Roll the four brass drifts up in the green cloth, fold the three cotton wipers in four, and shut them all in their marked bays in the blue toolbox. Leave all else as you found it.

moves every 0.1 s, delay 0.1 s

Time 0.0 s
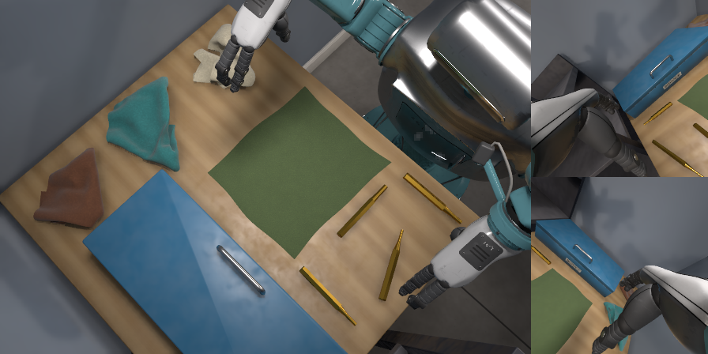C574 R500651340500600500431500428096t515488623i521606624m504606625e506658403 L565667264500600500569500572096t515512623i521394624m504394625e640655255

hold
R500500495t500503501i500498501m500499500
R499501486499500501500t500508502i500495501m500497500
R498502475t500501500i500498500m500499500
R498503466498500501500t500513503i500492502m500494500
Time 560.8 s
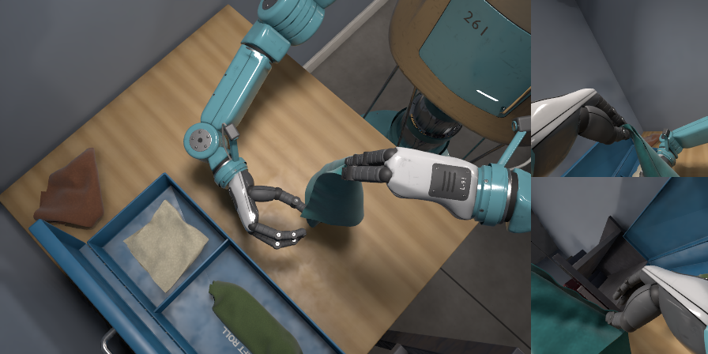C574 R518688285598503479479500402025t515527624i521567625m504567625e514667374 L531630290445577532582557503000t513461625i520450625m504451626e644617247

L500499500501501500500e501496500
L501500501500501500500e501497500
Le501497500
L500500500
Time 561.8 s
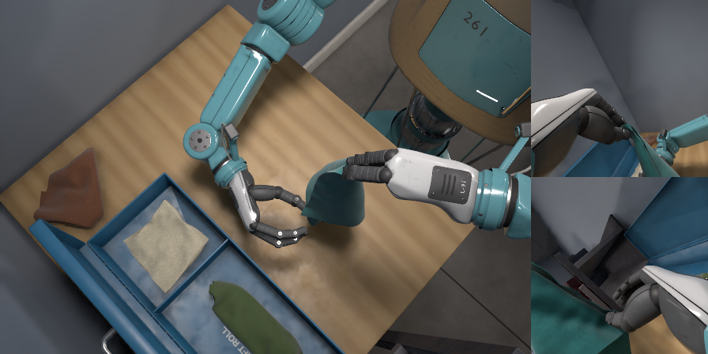C574 R519688285598503480480500402025t515527624i521567625m504567625e514667374 L531630289446577533582557501000t513461625i520450625m504451626e644615247

hold
R501500500t500501500i500498500m500498500
R502500501t500504500i500495500m500495500
R502499501i500495500
R501499501t500504500i500495500m500495500
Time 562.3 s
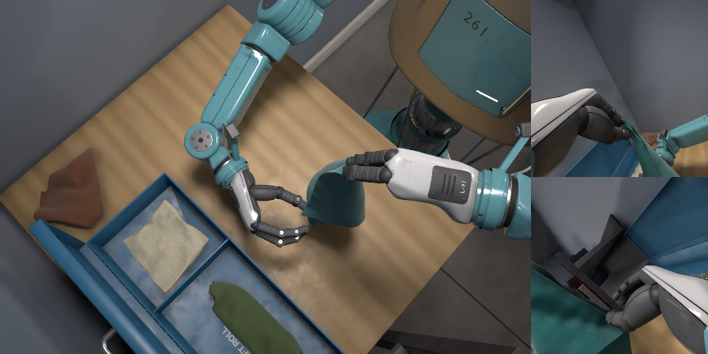C574 R519687285598503480480500402019t515530624i521563626m504564625e514668375 L531630290446577533582557501000t513461625i520450625m504451626e644616247

R502499501t500503500i500495500m500495500
R502499501t500503500i500495500m500495500
R502499501t500503500i500494500m500495500
Rt500503500i500494500m500495500
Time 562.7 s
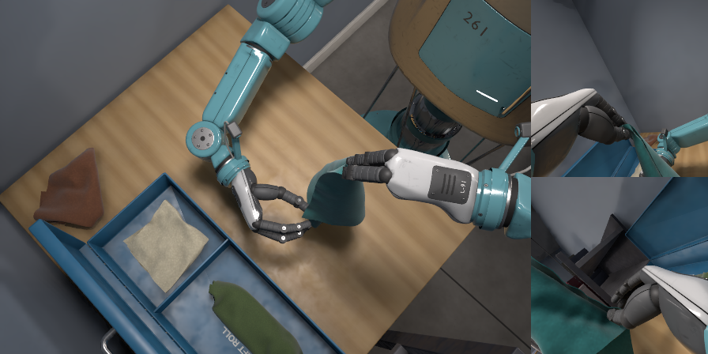C574 R520687286598503480480500402010t515533624i521558626m504558625e514668377 L531630290446577533582557501000t513461625i520450625m504451626e644616247

R501500501t500503501i500494500m500495500
R501499501t500503501i500494500m500495500
Rt500504500i500494499m500495500
Rt500506500i500494499m500495500
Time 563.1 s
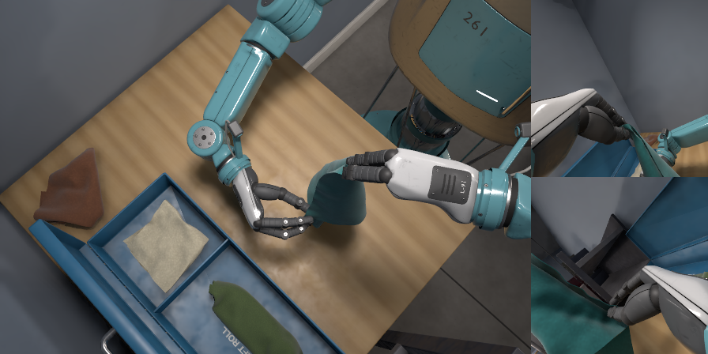C574 R520687286598503480480500402000t515536625i521551626m504552626e514669377 L531630290446577533582557501000t513461625i520450625m504451626e644616247

Rt500507500m500494500
hold
Rt500507498i500496499m500498499
Rt501513496i499493497m500496498
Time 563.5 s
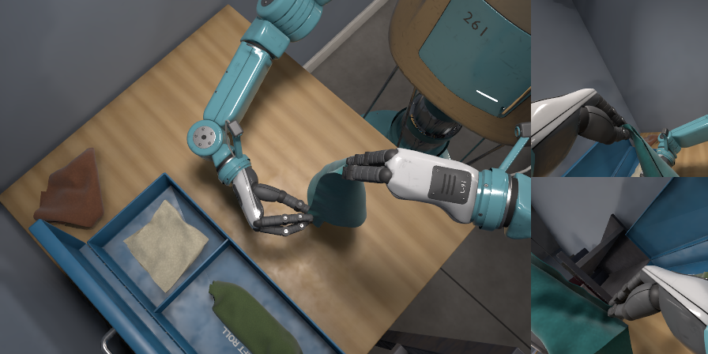C574 R520687286598503480480500402000t514538626i522549625m504548626e514669377 L531630290446577533582557501000t513461625i520450625m504451626e644616247

Rt502518494i498490496m501494497
Rt502519493i498489495
Rm501494497
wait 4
R498500500500500502500 L501500499
R497499501500501504500 L502501497500499500500
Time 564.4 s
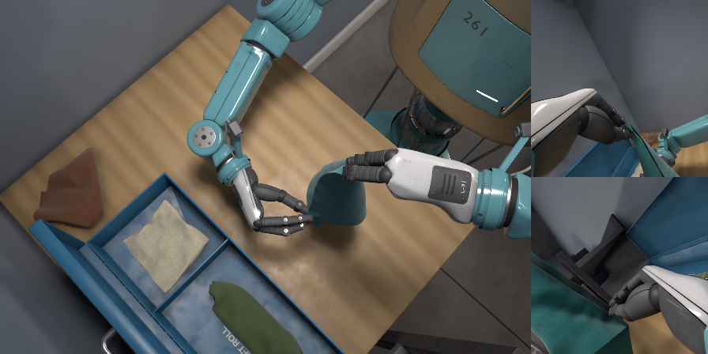C574 R520687286598503480480500402000t514539625i521549625m505548626e514669377 L531630290446577533582557501000t513461625i520450625m504451626e644616247

R495498503500502506500e493496510 L503501495500498500500
R494497504500502507500t502517494e491496512 L504502494500497500500
R491495505500503509500 L506502492500497499500
R491494505500504511500 L507504490500496499500
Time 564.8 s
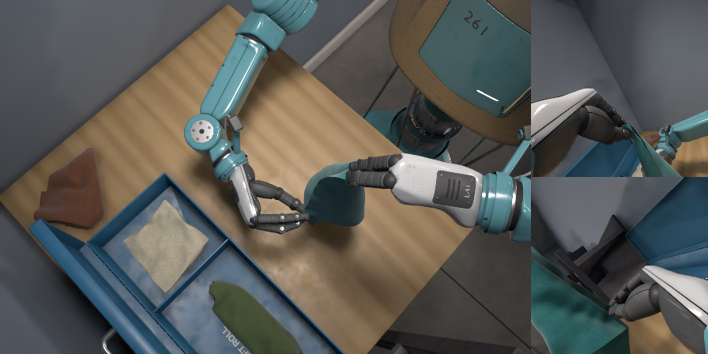C574 R518686287597512478478498402000t514539625i521549625m505548626e510667383 L533630287445577531582557504000t513461625i520450625m504451626e647616247

R490493505500504512500 L507504490499496499500
R491493506500504512500 L507505491499496499500
R491492506500504512500 L506505490499496499500
R491492505500504512500 L505506490500496499500
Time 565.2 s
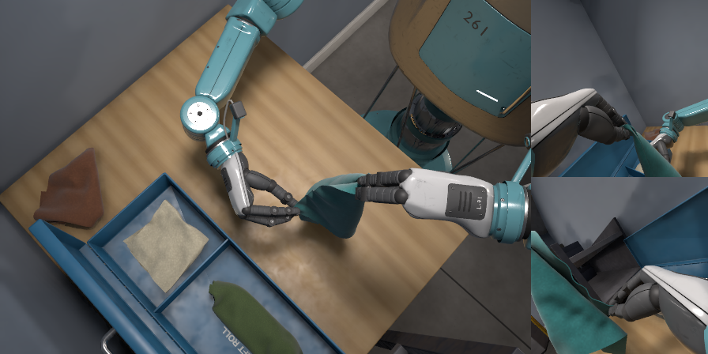C574 R514684289592529472473494404000t514539625i521550625m505547626e506665391 L536632283444578527582556508000t513461625i520450625m504451626e650618247

R491492505500505512500 L505506490500496499500
R492492505500505512500 L505506491499496499500
R493491505501505512500 L505507491499496499500
R493490504501505512500 L505507490500496499500
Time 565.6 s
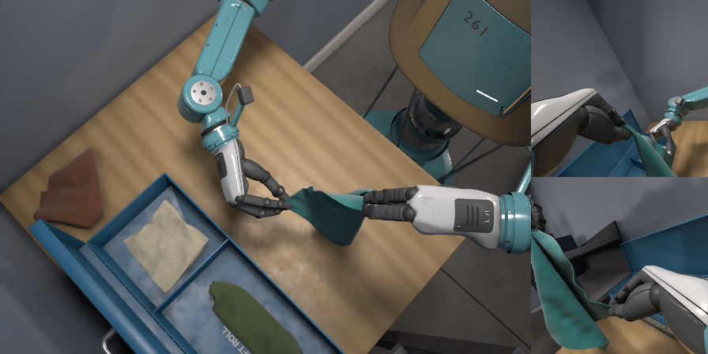C574 R510681291583545466468489406000t514539625i521550625m505547626e502661398 L538635279444579523583555513000t513461625i520450625m504451626e653620247

R493491504501505512500 L505507491500496499500
R493491504501505512500 L505508491499496499500
R493490504502505512500 L504508491499496499500
R494490504502505512500e490480512 L503508491500496499500
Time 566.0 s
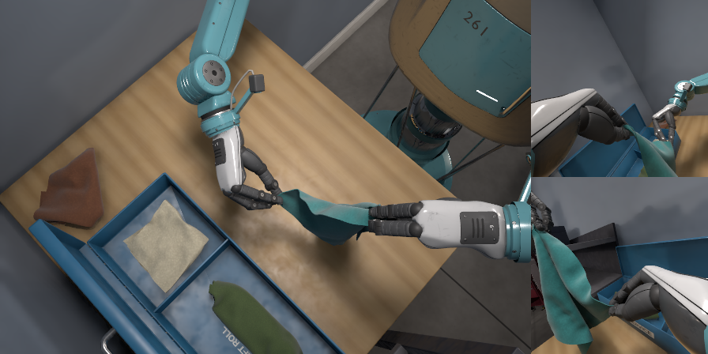C574 R506678293570560461463485408000t514539625i521550625m505547626e498655404 L540638274443580519582554517000t513461625i520450625m504451626e656622247

R494490504502505512500 L503508492500496499500
R495490504502506512500 L503508492499496500500
R495489503502506512500 L503509492499496500500
R496489503502506511500 L503510492500496499500
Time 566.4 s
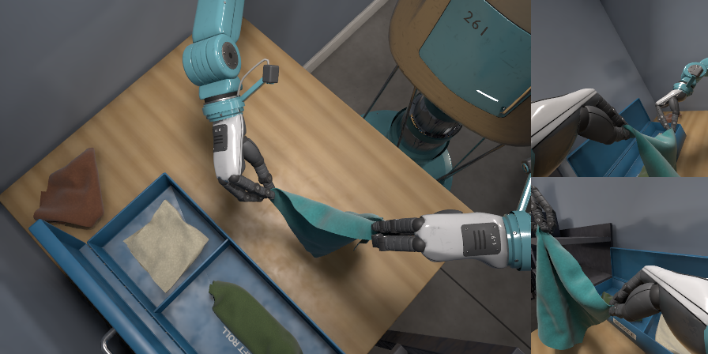C574 R503674294555572458458480411000t514539625i521550625m505547626e494647408 L541642271443581515582554522000t513461625i520450625m504451626e658624247

R496489503503506511500 L502510492500496499500
R496489503503506512500 L502510492500496499500
R497488502503506512500 L502510492499495499500
R497489502503507512500 L501510493499495499500
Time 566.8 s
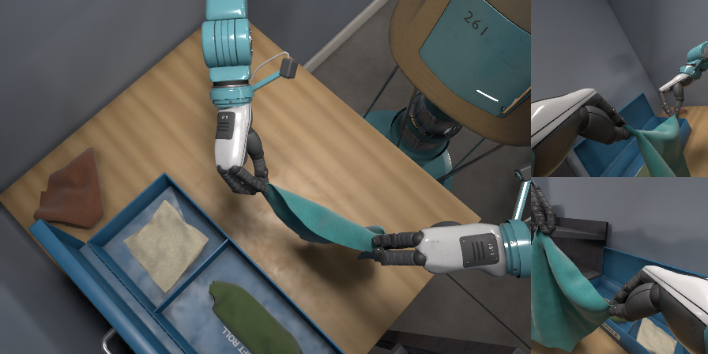C574 R501669295538582457454476414000t514539625i521550625m505547625e493643409 L542646267443582512581552527000t513461625i520450625m504451626e659627247

R497489501503507512500 L501510494500496499500
R498489501503507511500 L500511494500496499500
R499488501503507511500 L500511493500496499500
R499487500504507511500 L500511494500496499500
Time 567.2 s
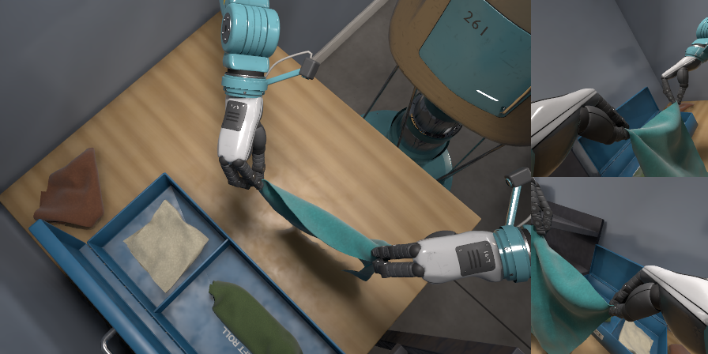C574 R499665296519589458450472418000t514539625i521550625m505547625e492641408 L542650264444582508580551532000t513461625i520450625m504451626e659630248

R499488500504507511500 L499511494499496499500
R500488499504507511500 L499511494499496499500
R500490499503506510500 L499510495500496499500
R500491499503505508500 L499508496
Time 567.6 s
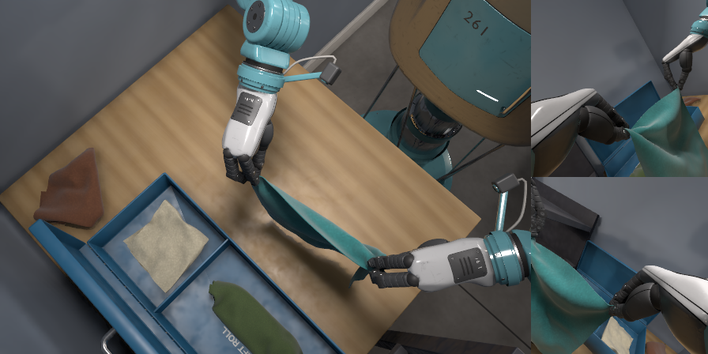C574 R498660296501592462446468422000t514539625i521550625m505547625e492639402 L542655261445583504579550536000t513461625i520450625m504451626e658633248

R501494500502504506500 L499506497500498500500e498500500
R501496500501503504500 L499504498
R500498500501501502500
L500501500
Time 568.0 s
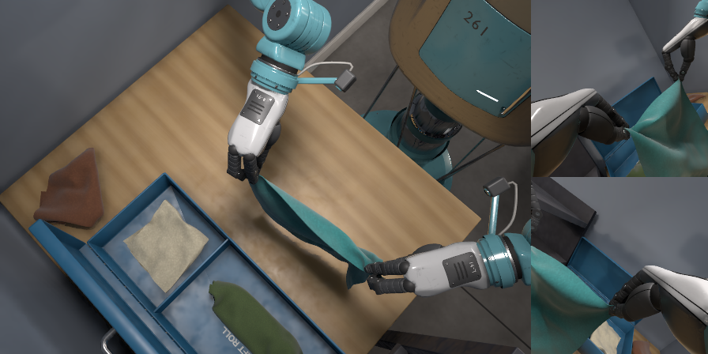C574 R498657296491593464445466424000t514539625i521550625m505547625e492638400 L542657260445583503578550538000t513461625i520450625m504451626e658633248

hold
hold
hold
hold
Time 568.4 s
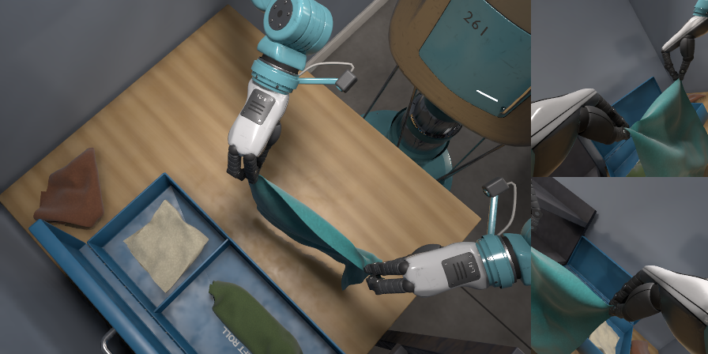C574 R498657296491593465445466424000t514539625i521550625m505547625e492638400 L542658260445583503578550538000t513461625i520450625m504451626e658633248

hold
hold
hold
hold
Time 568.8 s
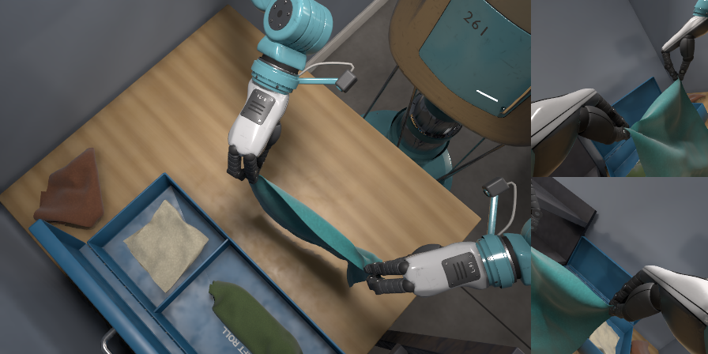C574 R498657296491593465445466424000t514539625i521550625m505547625e492638400 L542658260445583503578550538000t513461625i520450625m504451626e658633248

hold
hold
hold
hold
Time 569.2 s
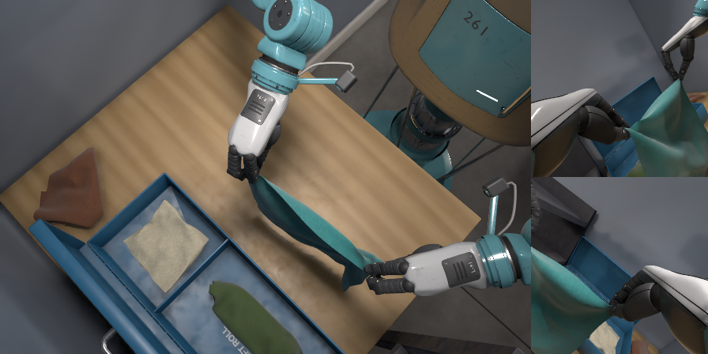C574 R498657296491593465445466424000t514539625i521550625m505547625e492638400 L542658260445583503578550538000t513461625i520450625m504451626e658633248

hold
hold
hold
hold
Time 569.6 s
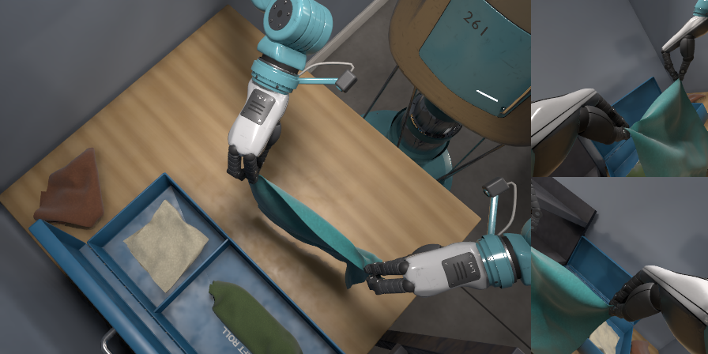C574 R498657296491593465445466424000t514539625i521550625m505547625e492638400 L542658260445583503578550538000t513461625i520450625m504451626e658633248

hold
hold
hold
hold
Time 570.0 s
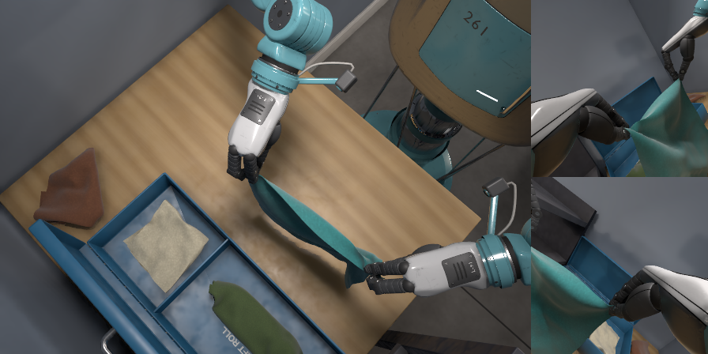C574 R498657296491593465445466424000t514539625i521550625m505547625e492638400 L542658260445583503578550538000t513461625i520450625m504451626e658633248

hold
hold
hold
hold
R499503500 L500503500500499499500
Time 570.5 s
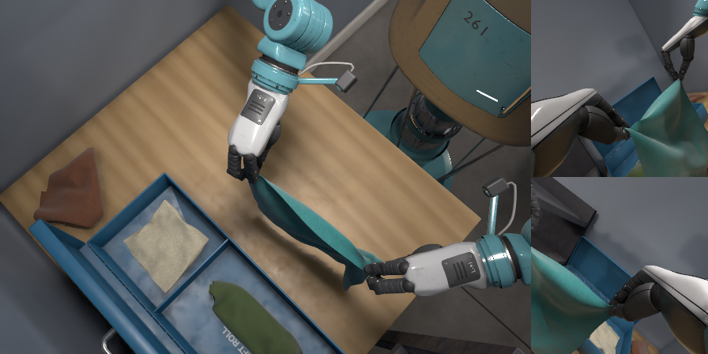C574 R498657296491593465445466424000t514539625i521550625m505547625e492638400 L542658260445583503578550538000t513461625i520450625m504451626e658633248

R499507500 L499507499499499498500
R499512499501501499500e500501500 L499512499499499497500
R499515499502501499500 L499515499499499497500
R499516500502501499500 L500517499500499497500
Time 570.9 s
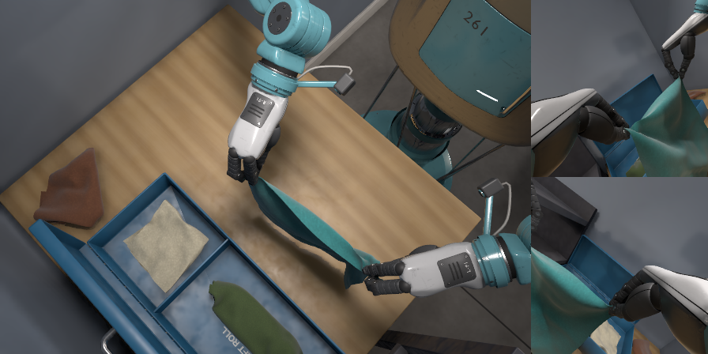C574 R497661296492594466444467424000t514539625i521550625m505547625e492639400 L541661260447585501579548538000t513461625i520450625m504451626e656635248

R500516501502500498500 L500517499500499496500
R502515503 L501517501500499496500
R504514506502500499500 L502517502500499497500
R505513508502500499500 L504516504500499497500
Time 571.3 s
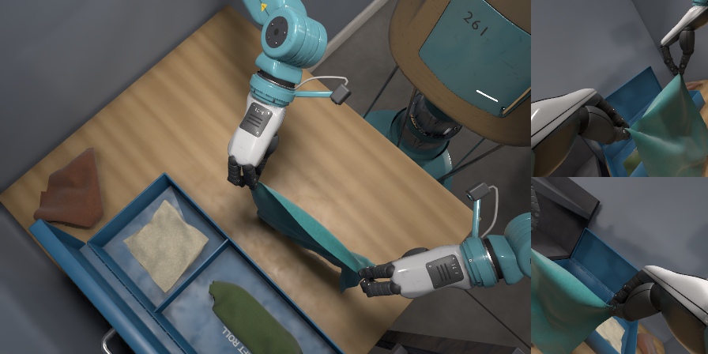C574 R498668296494595468444470423000t514539625i521550625m505547625e493641401 L542669260452588501581544539000t513461625i520450625m504451626e655637249

R506511508502500499500 L505514506500500497500
R507511509502500499500 L506513508501500497500
R507511509502500499500 L507513508501500497500
R507512509 L507512508
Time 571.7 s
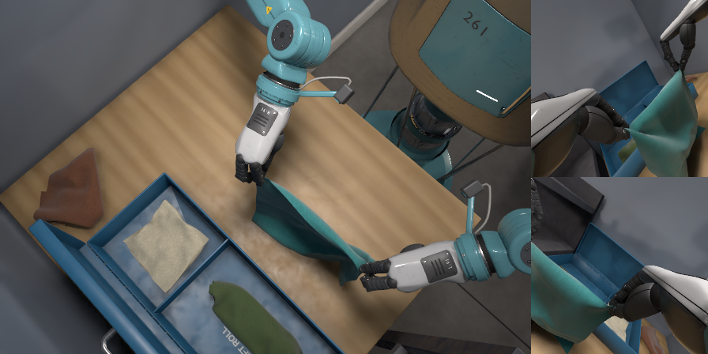C574 R501673300495595471443473422000t514539625i521550625m505547625e493643403 L544675263455589501582540540000t513461625i520450625m504451626e655640249

R507512509501500499500 L507512509501500498500
R507511509501500499500 L507513509501499497500
R507511509502500499500 L507512509501499497500
R507511510502500499500 L507512510501500497500
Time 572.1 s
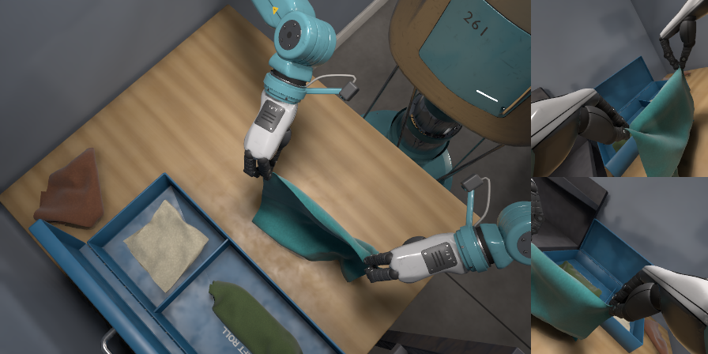C574 R504678304497596472443475422000t514539625i521550625m505547625e494645406 L547680267458591502583537541000t513461625i520450625m504451626e656643250

R507511510501500499500 L508511509501500498500e502501501
R508511509501500499500 L508511510501500498500
R508510509501500499500 L508511510501499498500
R508510510501500499500 L509511510501499497500
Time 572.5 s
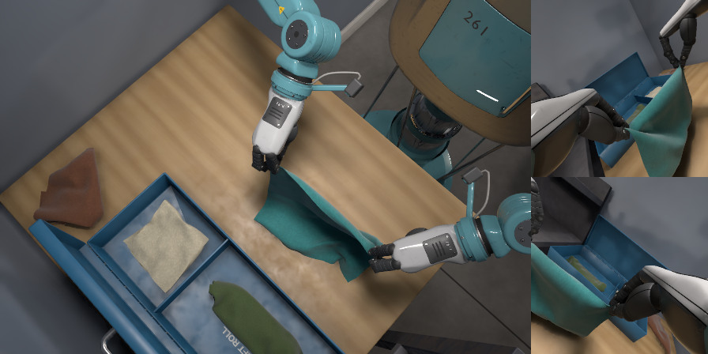C574 R507682308498597474442477421000t514539625i521550625m505547625e494647408 L550685271461592503584534542000t513461625i520450625m504451626e657644251

R507510510 L508510511
R507510510501500499500 L508511510501499498500
R508510510 L508511510501500498500
R508510510 L509510510501500498500
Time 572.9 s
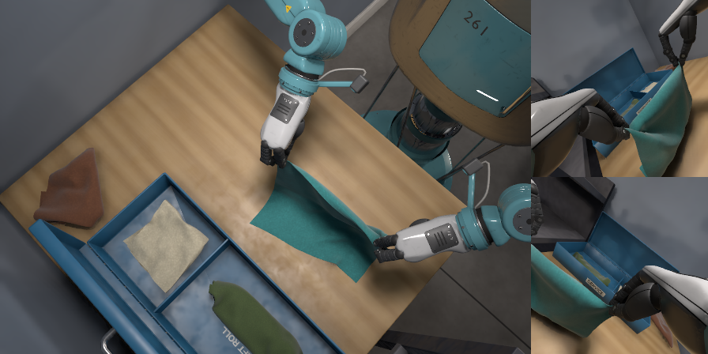C574 R511687312499597475442479421000t514539625i521550625m505547625e495649411 L554690275464593504585531543000t513461625i520450625m504451626e658647252

R508510510501500500500e501501506 L509510510501499498500
R507510510 L508510511501499498500
R507510510501500499500 L508510511501500498500
R508510510 L509510511501500498500
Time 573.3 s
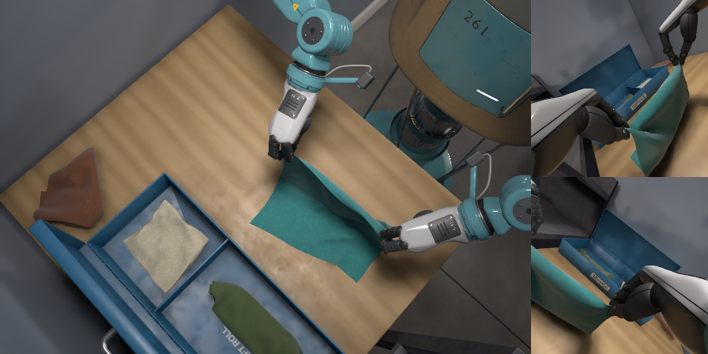C574 R514691316499597476442480421000t514539625i521550625m505547625e496650414 L558694280466594505585528544000t513461625i520450625m504451626e659649253

R508509510501500499500 L509510510
R508510510 L509510510501499499500
R508510510501500500500 L509510511501499498500
R507509509 L508508510
